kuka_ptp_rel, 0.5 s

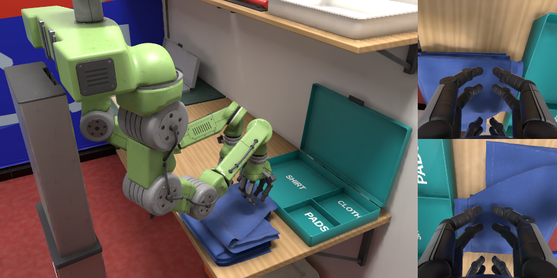R joints -18 -7 47 71 124 143 -39, 475 -71 118, 1 0 -100, -100 0 -1, 16, tips 19 -16 147, 18 16 146, -18 16 147, -18 -16 146. L joints -18 -9 51 68 125 141 -37, 476 69 117, 0 0 -100, 100 0 0, 16, tips 18 16 146, 18 -16 146, -18 -16 146, -18 16 147. Torso joints 763. Base. Camera -188 -881 920, 45 75 -48, 86 -52 -1

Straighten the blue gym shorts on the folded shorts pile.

R: PTP_REL {A1 0.00, A2 -7.39, A3 3.62, A4 4.91, A5 -1.91, A6 2.45, A7 -1.92}
R: GRIP(16.5)
L: PTP_REL {A1 -1.55, A2 -6.56, A3 3.15, A4 4.60, A5 -1.86, A6 2.44, A7 -0.31}
L: GRIP(16.3)
